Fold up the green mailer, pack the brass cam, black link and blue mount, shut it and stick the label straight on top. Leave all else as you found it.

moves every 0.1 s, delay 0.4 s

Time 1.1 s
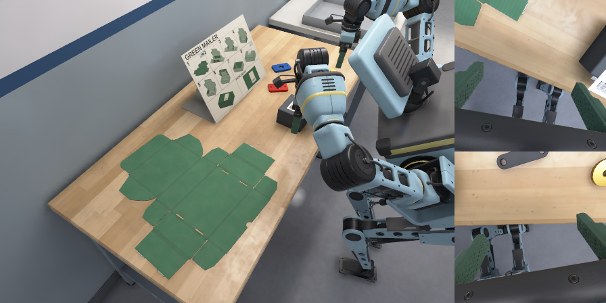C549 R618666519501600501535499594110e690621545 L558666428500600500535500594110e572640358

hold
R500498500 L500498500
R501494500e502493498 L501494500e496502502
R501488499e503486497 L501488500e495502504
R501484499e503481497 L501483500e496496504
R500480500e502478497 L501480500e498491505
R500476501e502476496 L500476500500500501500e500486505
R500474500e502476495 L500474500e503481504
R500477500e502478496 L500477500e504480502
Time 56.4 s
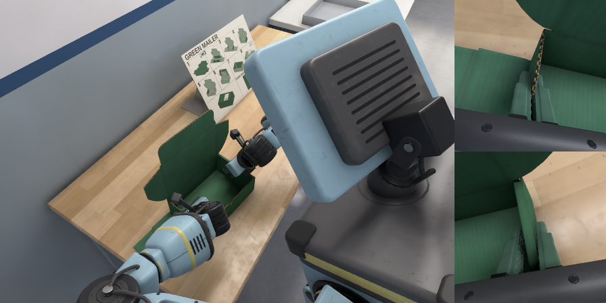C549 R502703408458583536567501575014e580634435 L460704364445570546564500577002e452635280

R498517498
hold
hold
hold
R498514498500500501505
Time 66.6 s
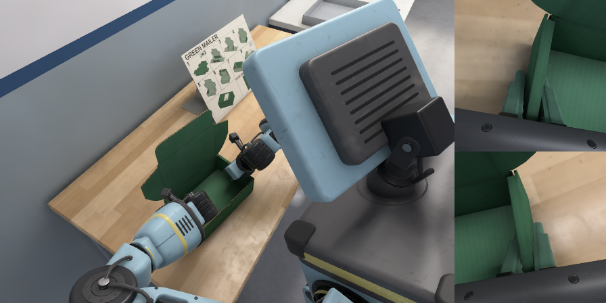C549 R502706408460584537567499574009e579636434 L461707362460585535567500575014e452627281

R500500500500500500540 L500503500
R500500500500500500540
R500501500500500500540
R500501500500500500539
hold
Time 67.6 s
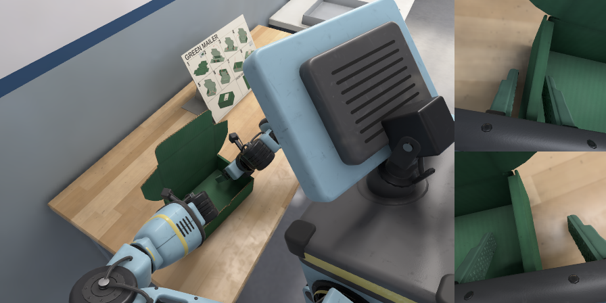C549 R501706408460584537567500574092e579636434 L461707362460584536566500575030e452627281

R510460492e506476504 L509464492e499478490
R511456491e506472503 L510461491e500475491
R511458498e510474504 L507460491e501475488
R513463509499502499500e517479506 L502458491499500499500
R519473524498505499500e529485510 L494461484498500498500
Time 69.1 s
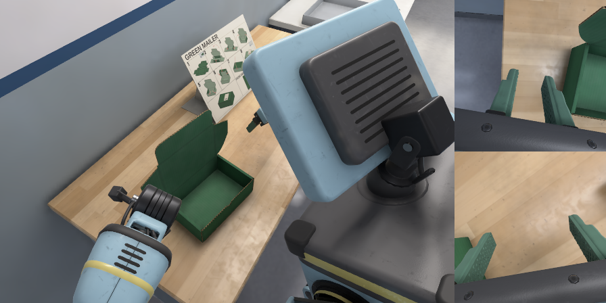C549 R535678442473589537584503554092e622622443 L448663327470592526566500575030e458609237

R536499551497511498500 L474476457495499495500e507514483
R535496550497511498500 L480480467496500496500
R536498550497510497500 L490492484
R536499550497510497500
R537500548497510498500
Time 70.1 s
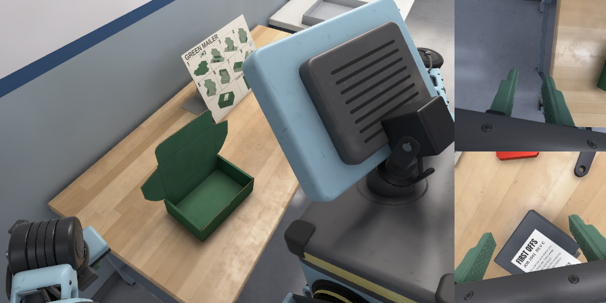C549 R576675497493595530598502518092e643625439 L431647300481597517566500575030e464615220

R550516530499504499500
R550518529499503499500
R550518529499503499500
R539514522
R518506510
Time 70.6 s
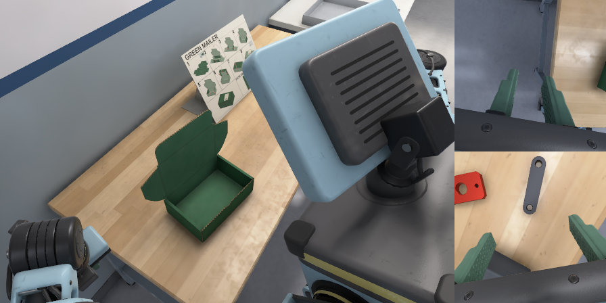C549 R605683517497596526600500508092e646627438 L431647300481597517566500576030e464615221

hold
hold
hold
B501498500
R500500500500501500500 B506493498
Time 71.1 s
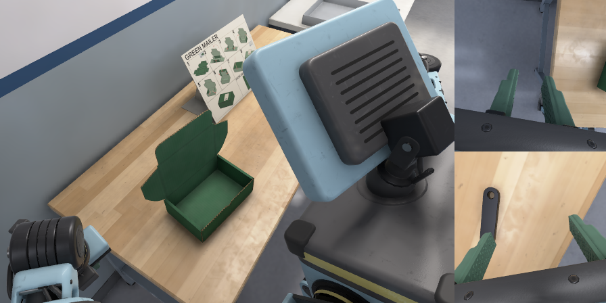C549 R618687524498597526600500506092e644629438 L431647300481597517565500576030e464615221

B512486497
B517479495
B521474494
B525470493
B526468492
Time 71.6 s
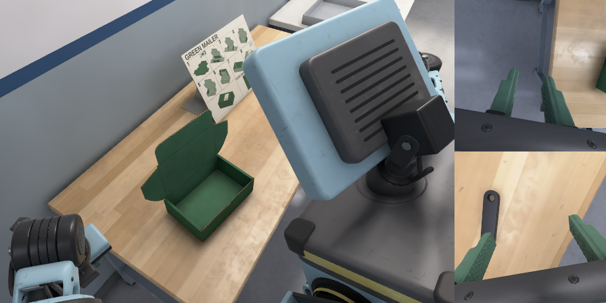C549 R619687528499596526600500504092e645629442 L431647304481597518566499575030e464615225

B527467492
B526469493
B523472493
B519476494
B515482496
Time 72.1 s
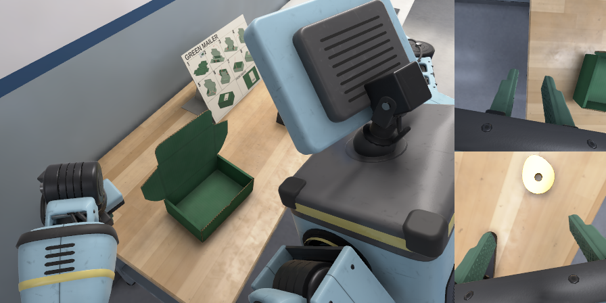C549 R627687551500597526600500501092e650629462 L432647333481597518568500573030e462615250

B510489498
hold
hold
hold
hold
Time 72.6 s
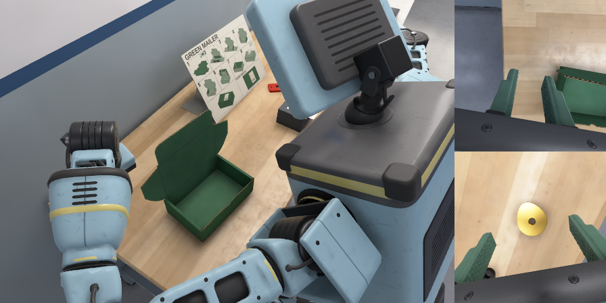C549 R631688564500597526600500500092e653629476 L433647349481597518569500572030e462615268

hold
hold
hold
hold
R500511499
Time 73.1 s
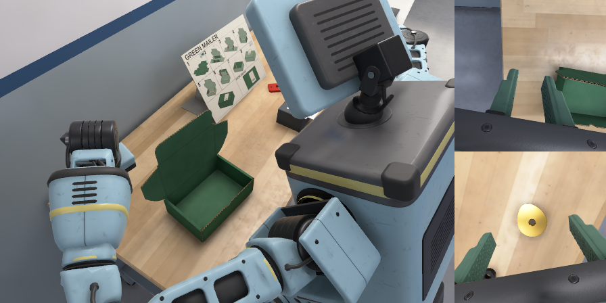C549 R631687563500597526600500500092e653629476 L432647349481597518569500572030e462615267

R500522499
R500525500
R500522500500499500500
R499514500
R499504500
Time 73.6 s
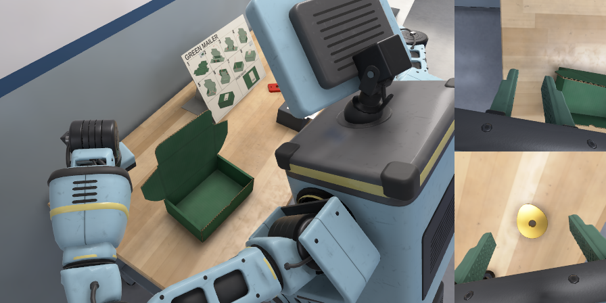C549 R631693563500597526600500500092e653630476 L432647349481597518569500572030e462615268

hold
hold
R500509500
R500518501
R499520501
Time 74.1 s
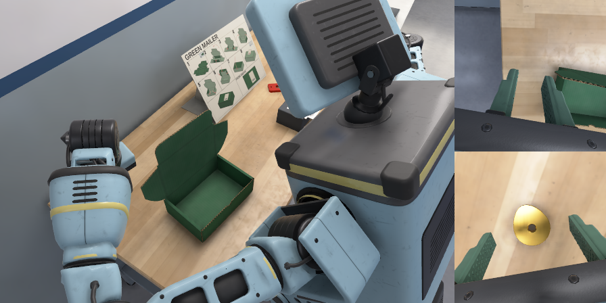C549 R631698563500597526600500501092e652632476 L432647349481597518569500572030e462615268

R499518500
R500516500
R500514501
R500508501
R500502500
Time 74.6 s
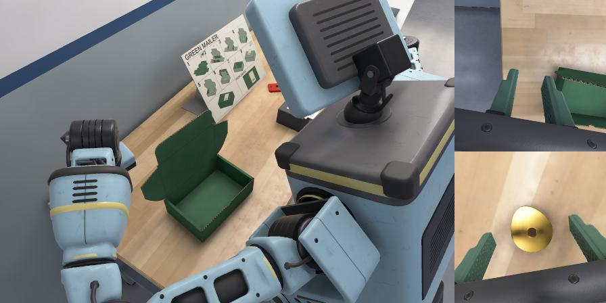C549 R631707563500597526600500501092e649635477 L432647349481597518569500572030e462615268

hold
hold
R500501500500500500460
R500501500500500500460
R501501500500500499460
R502501500500500499460
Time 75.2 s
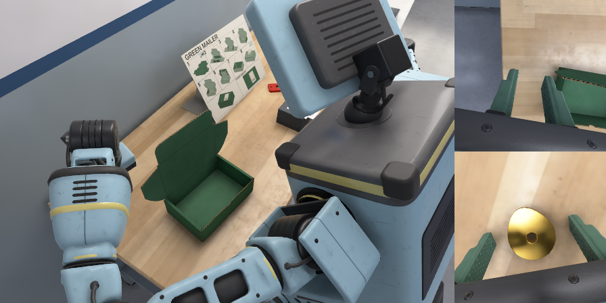C549 R631709564500597526600500500092e648637477 L432647349481597518569500572030e462615268

R502501500500500500460
R502501500500500500490
R501501500500500500490
R501501500500500500490
hold
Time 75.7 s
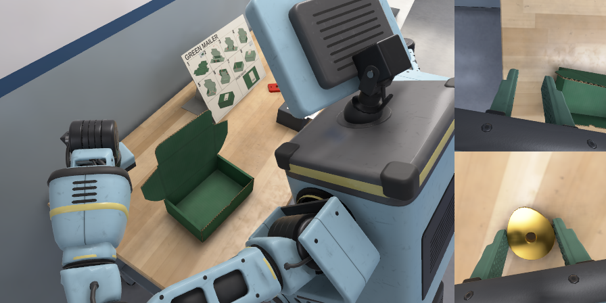C549 R630709563500597526600500501055e648637477 L432647349481597518569500572030e462615268

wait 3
R501489501
R501475501
R499463500
R498458499e507483499
R493458496
R484461491
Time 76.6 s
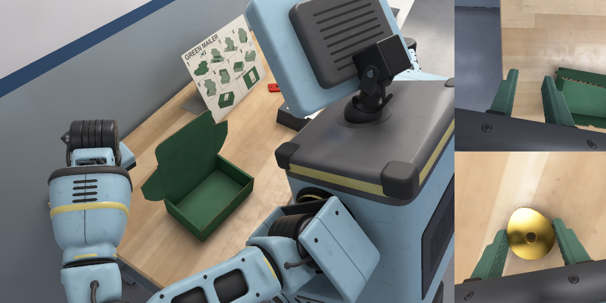C549 R631704564500597526600500501055e650635477 L432647349481597518569500572030e462615268

R471469483500499499500
R460477476500497499500
R454481473500497500500
R453483471500497501500
R452485468500497501500
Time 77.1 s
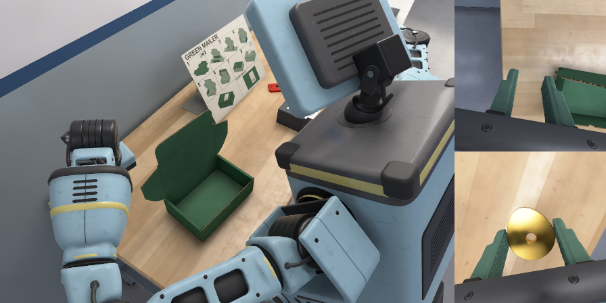C549 R624684559500597526600500501055e654628475 L433647349481597518569500572030e462615268

R454487466500496500500e495493502
R457489463500495500500
R460492459499494501500
R465497455499493501500
R467500452500493500500
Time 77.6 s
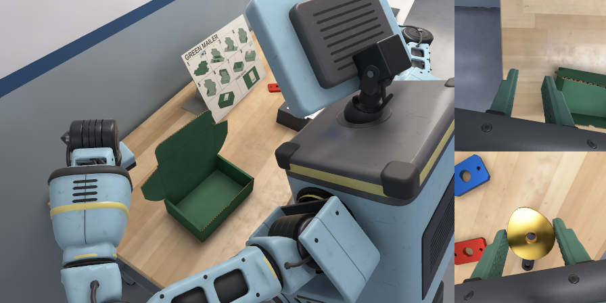C549 R595675541498596526600500509055e654625475 L432647349481597518569500572030e462615268

R469502450500492500500
R470502448499492500500e493495503
R470502447499492500500
R470502447499491500500
R471504447499491500500
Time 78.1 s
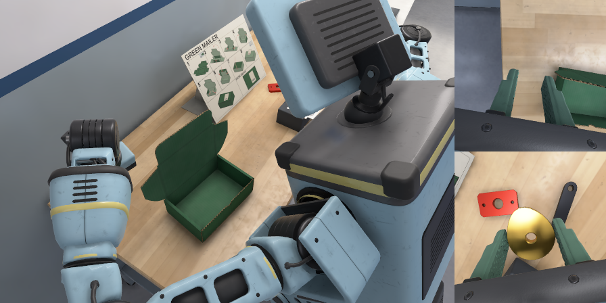C549 R578674518495596526598500521055e652625476 L432647349481597518569500572030e462615268

R471503448500492501500
R470503447500492501500e472495507
R470503447499492500500e464491506
R470502448499492500500
R470502447499491501500
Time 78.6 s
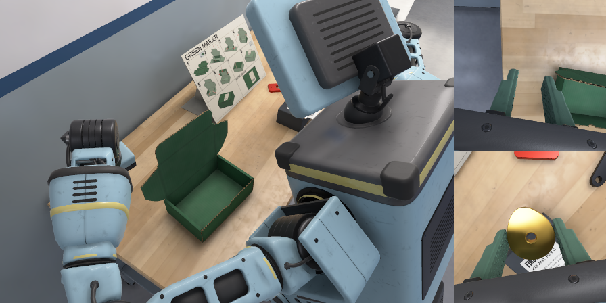C549 R561675489491596525593500536055e642623479 L432647349481597518569500572030e462615268

R471504446499491500500e454498502
R471501447500492500500e449493498
R471501448500492500500e447495494
R470501447499491501500e447496490
R471503447499491501500e447498486
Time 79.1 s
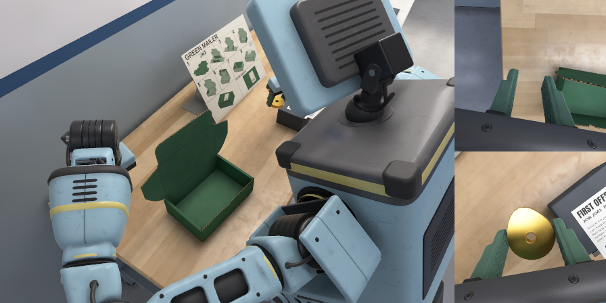C549 R544677460487597522586500550055e619620482 L432647349481597518569500572030e462614268

R472502447500492501500e446498481
R472502447500492500500e446499476
R471502446499492500500e447501471
R470503448499492500500e451502469
R469502451500493500500e454502465
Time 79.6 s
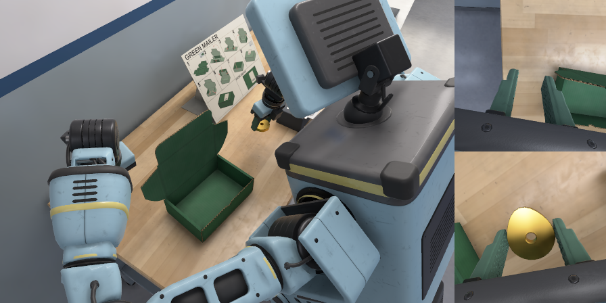C549 R526679429483596520576500564055e589618476 L432647349481597518569500572030e462615268

R466502456500495501500e460503465
R463502460499496501500e465505465
R460504466e468505463
R457504469e471505461
R456504470e474506460
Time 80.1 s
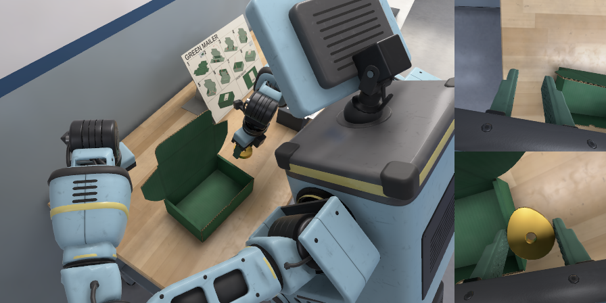C549 R508681403481597518568499573055e562619458 L432647349481597518569500572030e462614268

R459503472e478506461
R476502484
R492499496
hold
hold
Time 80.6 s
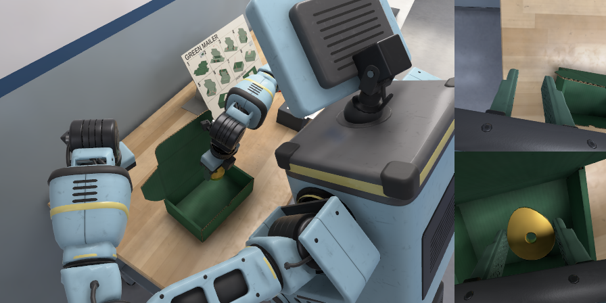C549 R485683386481597517567500574055e545623436 L432647349481597518569500572030e462615268

hold
hold
R498516502
R497532503
R497537502
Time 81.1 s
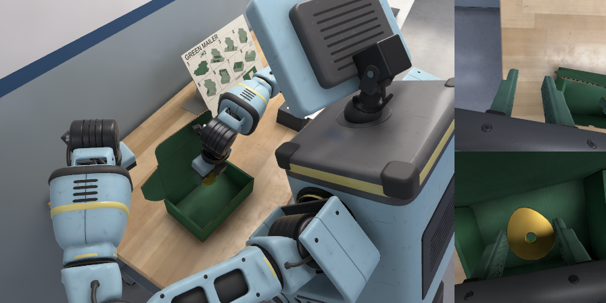C549 R484683387481597517567500574055e545623434 L432647349481597518569500572030e462615268

R498534501e498516496
R499530501
R500525500
R500519500
R500513500
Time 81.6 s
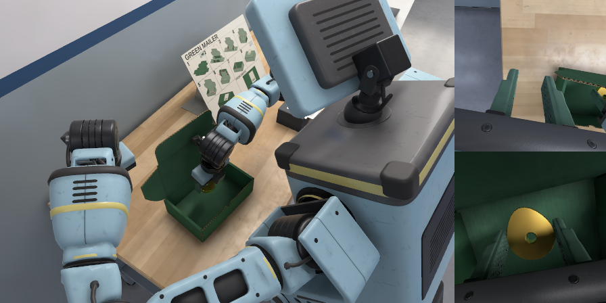C549 R483700388481597517567500574055e544632433 L432647349481597518569500572030e462615268

R500506500
hold
hold
R500499500500500500511
hold
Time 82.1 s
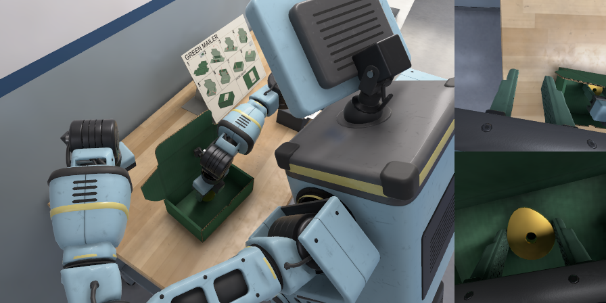C549 R483708388481597517567500574055e544637432 L432647349481597518569500572030e462615268

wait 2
R500499500
R500488500
R501475500
R502467499e500479503
R502463498e501476503
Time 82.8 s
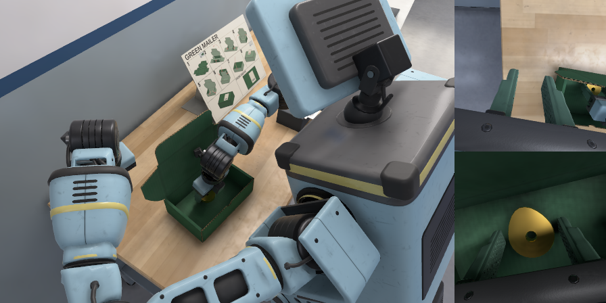C549 R483708388481597517567500574066e544637432 L432647349481597518569500572030e462615268

R502460498
R503461498
R502476499
hold
hold
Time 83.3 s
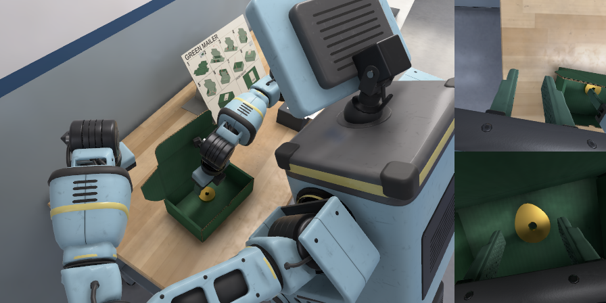C549 R483692387480597517567501574066e544627434 L432647349481597518569500572030e462615268

R500500500
R503498503500501500496
R519490516500506500500
R536481530500511500500e520486535
R543477537499513499500e526481539
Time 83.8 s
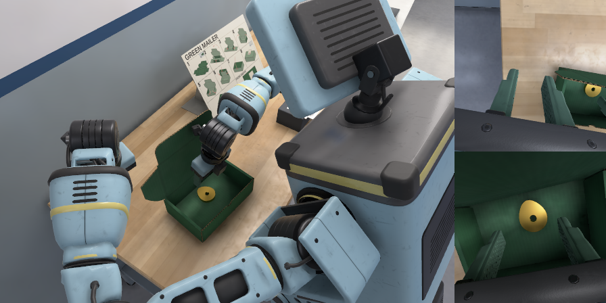C549 R484683387481597517567500574066e545624434 L432647349481597518569500572030e462615268

R544476538499514499500e531482540
R544476537499515499500e533484537
R545477537499515499500
R545477537500514499500
R545477538500514499500
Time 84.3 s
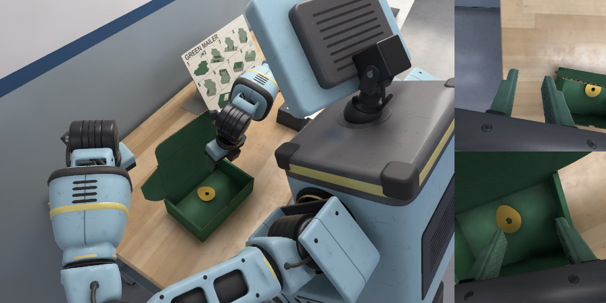C549 R502673401484597520580501560062e556616451 L433647349481597518569500572030e462615268

R543480538500513499500e545489529
R542484540500513499500e550491526
R540491543500513499500e553498526
R538498545499511499500e554506522
R535504548500510499500e556509519
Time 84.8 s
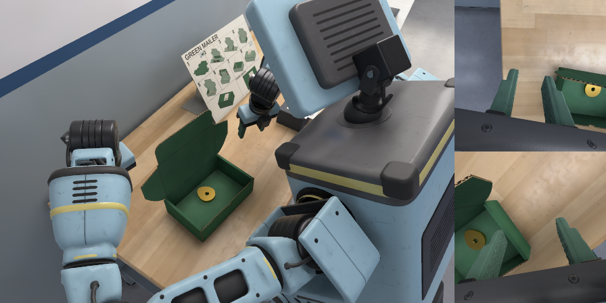C549 R525662419489597522592501539062e579610469 L432647349481597518569500572030e462615268

R533511550500509499500e557514515
R531514551500509499500e557515511
R530515552500509499500
R530516553500508499500
R531516552500508499500
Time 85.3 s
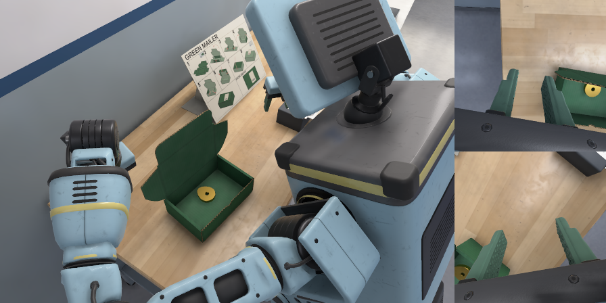C549 R546660443495597522598501518062e610613480 L432647349481597518569500572030e462615268

R531516551501508500500
R531516551501508500500
R530516551500508499500e536508491
R530516552500509499500e530505490
R530515551500508500500
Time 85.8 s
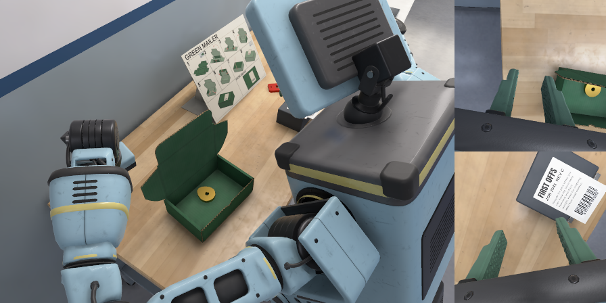C549 R565670474499598522600501501062e640623480 L432647349481597518569500572030e462615268

R531515551500508500500
R531517550500508499500
R529516551501508500500
R528516549501508500500
R527516546500508500500
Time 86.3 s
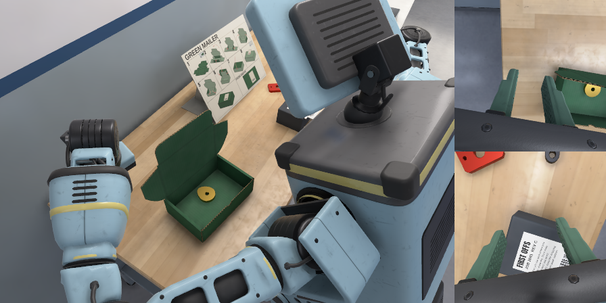C549 R583679501503598520599500485062e656627475 L432647349481597518569500572030e462615268

R521519536500506500500
R513522524500503500500
R505525512
R500525504501501500500e496501502
R499516500
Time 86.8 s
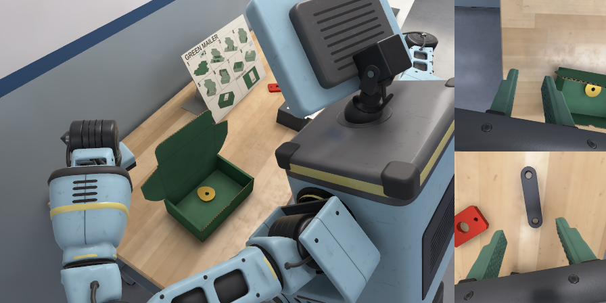C549 R598687525506598520596500472062e658630473 L432647349481597518569500572030e462615268

hold
hold
hold
R498508498
R497516497500501500500
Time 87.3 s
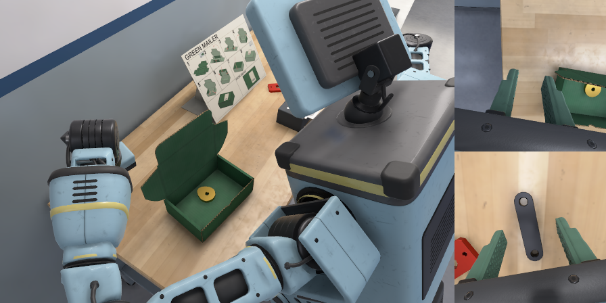C549 R600698530507598520595500470062e657631474 L432647349481597518569500572030e462615268

R497518497
R498517498500501500500
R499516499
R500514499
R500507500
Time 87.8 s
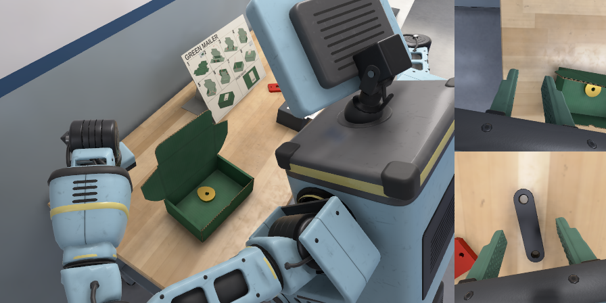C549 R599702529507598520595500469062e656632475 L432647349481597518569500572030e462615268

R500502500
hold
hold
R500500500500500500460
R500500500500500500460
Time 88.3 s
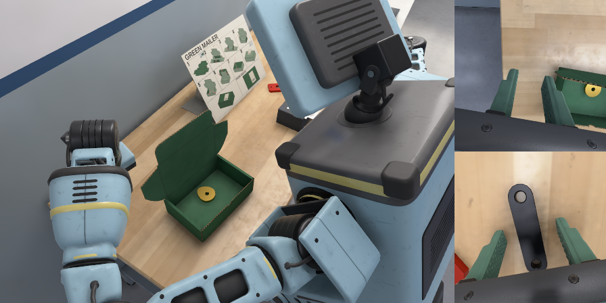C549 R599709528507598520595500468062e654634475 L432647349481597518569500572030e462615268

R500500500500500500460
R500500500500500500460
R500500500500500500467
hold
hold
hold
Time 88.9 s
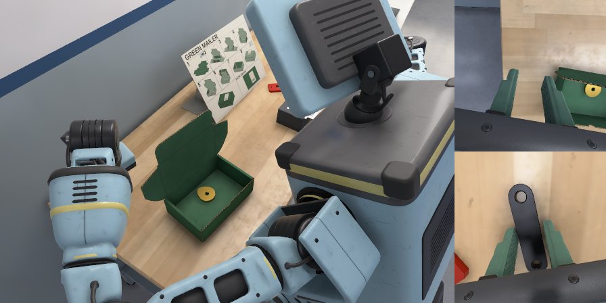C549 R599709528507598520595500468028e654634475 L432647349481597518569500572030e462615268

R500487500
R500474501
R499463501
R499458498
R496457491500499500500
R491461483500497500500
R483470470500495500500
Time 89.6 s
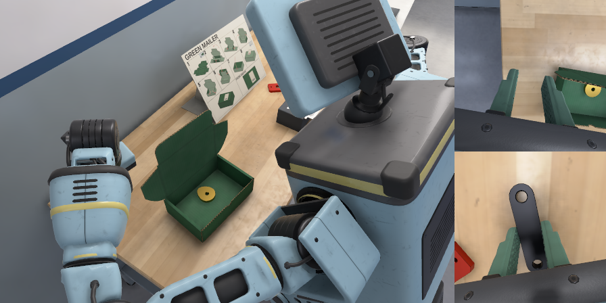C549 R599702528507598520595500468028e656632474 L432647349481597518569500572030e462615268

R476478457500493500500
R473482450500492500500e497493502
R473483448500491500500
R473483448499491500500
R472484447499491500500
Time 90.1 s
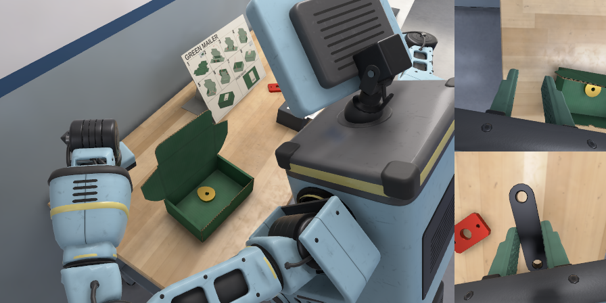C549 R592681515505598521597500476028e658629473 L432647349481597518569500572030e462615268

R471484448500491500500
R471483447499491500500e473488510
R471483447499491501500
R472483447499491501500
R472484447499492500500
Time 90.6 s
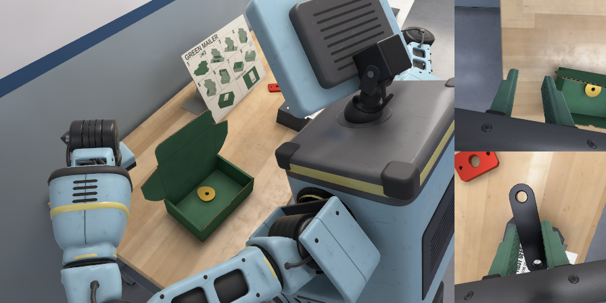C549 R578673490502598521600500491028e651625477 L432647349481597518569500572030e462615268

R471484446499492500500e450482506
R471484446499491500500e446480501
R471484446500490500500e445480497
R470488447500490501500e442481492
R469494449499490500500
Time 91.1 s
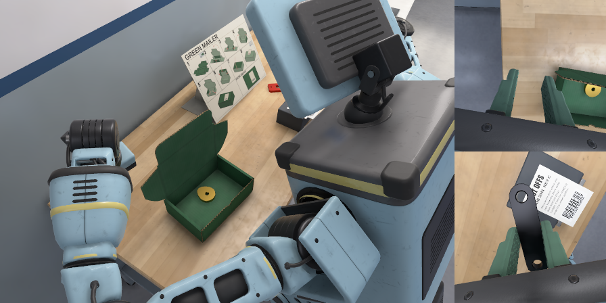C549 R561663458498598521600500509028e629617481 L432647349481597518569500572030e462615268

R467500452499489500500
R465508455499487500500
R462515458499486501500
R460521460499485501500
R460525462499484500500e453512474
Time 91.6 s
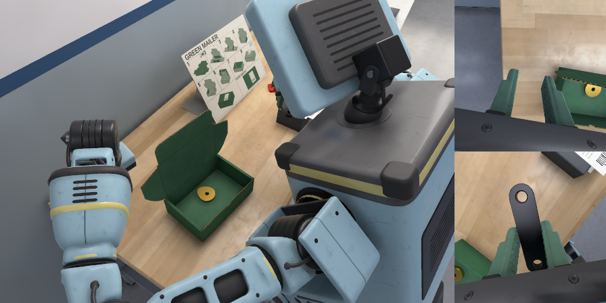C549 R546658434495598521597499526028e597609477 L432647349481597518569500572030e462615268

R459527462500484500500e456512472
R459527462500484501500e459516470
R459527462500484501500e463517469
R459528463499484501500e465517465
R462526465499485501500e470516466
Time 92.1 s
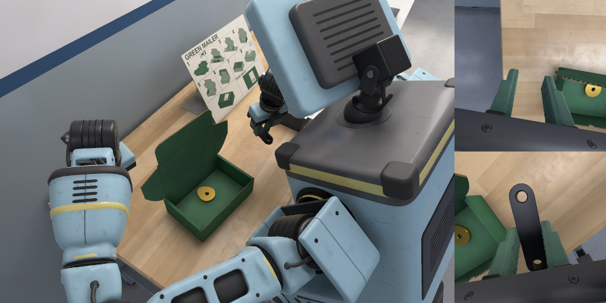C549 R524668412490598518586499552028e569614464 L432647349481597518569500572030e462615268

R477515479500491501500
R492504494
hold
hold
hold
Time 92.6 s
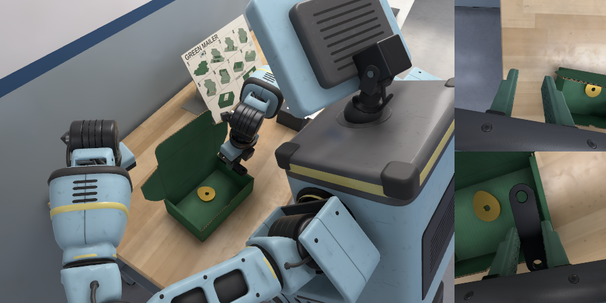C549 R502683393485598514568500573028e552622448 L432647349481597518569500572030e462615268

hold
hold
R499499500
hold
hold
